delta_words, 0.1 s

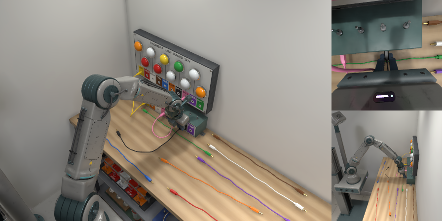R 82 919 882, 23 94 25, 73 0 -68, 12. Base. Camera 960, 1 68 74, 100 -1 0

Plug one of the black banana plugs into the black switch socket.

R right 1 up 1 tipaway 0 open 15 B500500500
